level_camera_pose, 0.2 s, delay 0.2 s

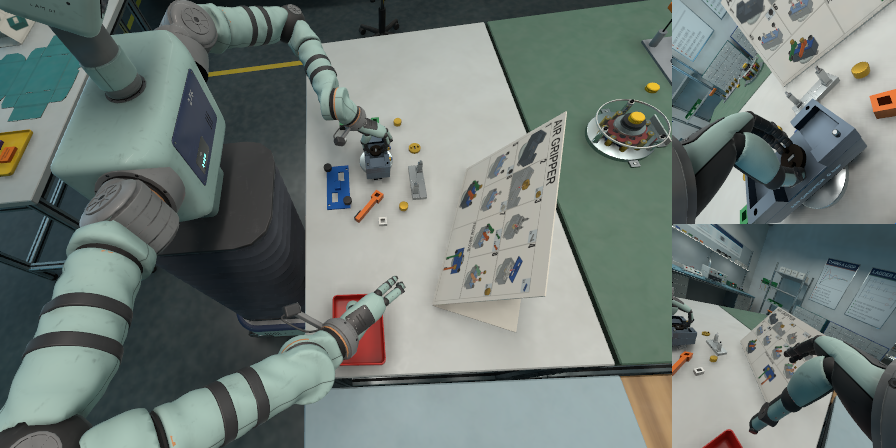R -4 628 173, 13 85 51, 87 -34 35, 81, tips 13 -10 103, 18 89 104, 3 90 105. L 26 792 647, 1 100 0, -100 1 -4, 30, tips 13 -15 104, 18 -58 106, 3 -58 105. Base. Camera 1714, -10 88 46, 99 12 0
R499657293513585551587466535081t500500500i500500500m500500500 L507698412501600500400501496030t500500500i500500500m500500500 B500500500

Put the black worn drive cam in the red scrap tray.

L506696412501600500400501497015t500492499i499510498m500504499
